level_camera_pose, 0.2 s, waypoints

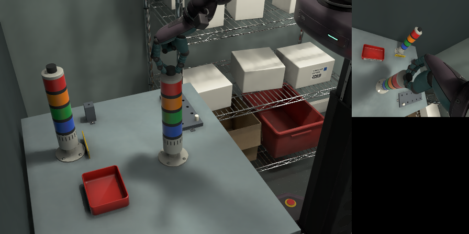R -22 531 906, 0 100 1, -98 0 18, 18, tips 16 29 124, 23 62 125, 7 62 125, -10 43 56, -22 42 51. Base. Camera 833, -1 60 80, 100 2 0
R494633476500600501402500518018t500500500i500500500m500500500r500500500l500500500 B500500500

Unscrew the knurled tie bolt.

R495632476500600500401500516003t501521493i498490497m499490496r500499500
